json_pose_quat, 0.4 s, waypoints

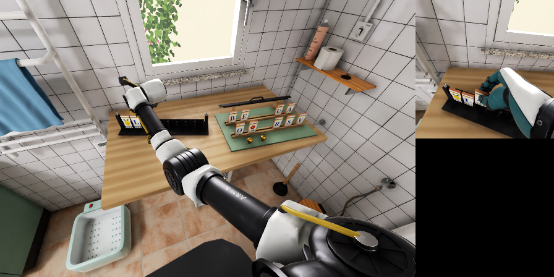R 768 -55 127, 26 44 -86, 90 -44 5, 2, tips 15 37 124, 23 55 125, 6 54 125, -10 42 56, -22 42 51. Base. Camera 91 -39 570, 62 -33 -72, -45 -89 2
{"arm": {"position": [0.768, -0.055, 0.127], "rotation": [0.120, -0.814, -0.518, -0.236], "gripper": 0.002, "thumb": [0.015, 0.037, 0.124], "index": [0.023, 0.055, 0.125], "middle": [0.006, 0.054, 0.125], "ring": [-0.010, 0.042, 0.056], "little": [-0.022, 0.042, 0.051]}, "base": [0.000, 0.000, 0.000]}

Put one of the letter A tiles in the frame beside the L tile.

{"arm": {"position": [0.767, -0.055, 0.103], "gripper": 0.000, "thumb": [0.017, 0.051, 0.120], "index": [0.022, 0.048, 0.123], "middle": [0.005, 0.046, 0.121], "little": [-0.021, 0.041, 0.052]}}
